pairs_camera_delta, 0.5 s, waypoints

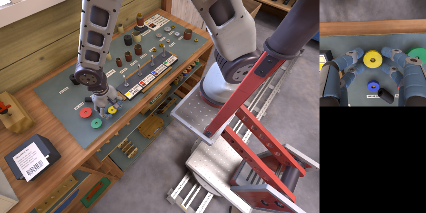R -215 13 672, -1 50 87, -67 64 -37, 33, tips 18 -25 147, 18 25 147, -18 25 147, -18 -25 147. Base. Camera 1444, 1 -49 -87

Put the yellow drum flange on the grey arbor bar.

position x=+0 y=+0 z=+0 grip=-28 thumb thumb_x=+0 thumb_y=+7 thumb_z=-1 index index_x=+0 index_y=-8 index_z=-1 middle middle_x=+0 middle_y=-8 middle_z=-1 ring ring_x=+0 ring_y=+8 ring_z=-1 | base forward=+0 left=+0 turn_left=+0.0
